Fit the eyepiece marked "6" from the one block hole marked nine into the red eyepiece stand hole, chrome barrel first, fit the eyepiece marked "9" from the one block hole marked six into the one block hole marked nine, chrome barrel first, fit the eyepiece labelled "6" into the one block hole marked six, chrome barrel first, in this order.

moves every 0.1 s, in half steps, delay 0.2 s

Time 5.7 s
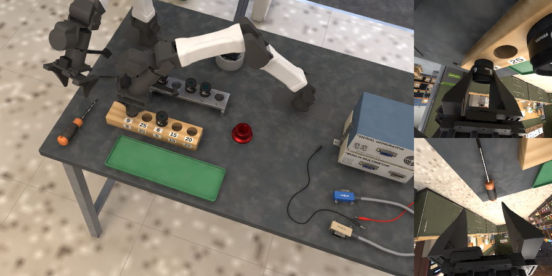C557 R420770460469581450583498445075 L462785451448585490517499401037

R544506496497492500500 L548390497500492500500
R576506489500482500500 L575402493500490500500
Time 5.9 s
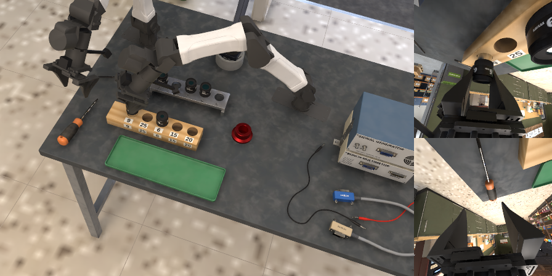C557 R420770460469581450583498445075 L463783451448585490517499401037

R598502482500474500500 L593428486500488500500
R608498481500468500500 L610464486503486494500
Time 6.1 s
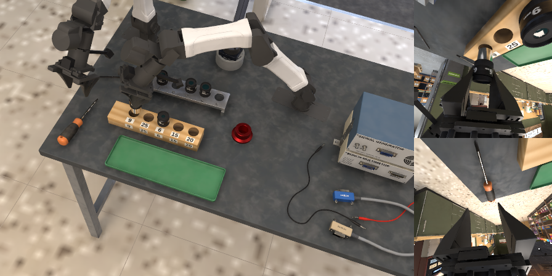C557 R423771460470581449585498447060 L467773451449586489519499402037

R608496483500464500500 L617492488504484490500
R605498486500462500500 L619502489504482490500
